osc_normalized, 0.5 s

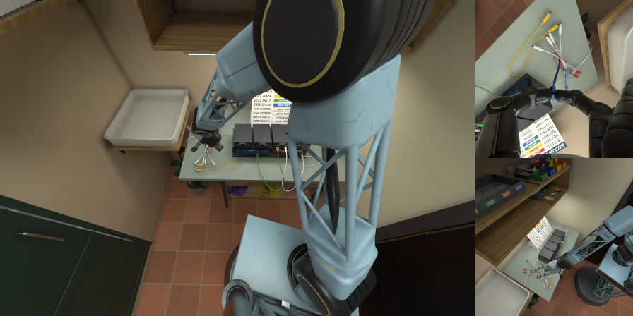R 488 506 237, 40 20 -90, 35 87 35, 3, tips 0 -16 158, 30 126 156, 0 11 159, -30 124 157. Base. Camera 7 224 897, 53 16 -83, 28 -96 0

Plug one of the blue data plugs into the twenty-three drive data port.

[0.075, 0.019, 0.146, 0.350, 0.056, 0.131, 1.00, 0.000, 0.000, 0.000, 0.000, 0.000, 0.000, 0.000, 0.000, 0.000, 0.000, 0.000, 0.000, 0.000, 0.000, 0.000]
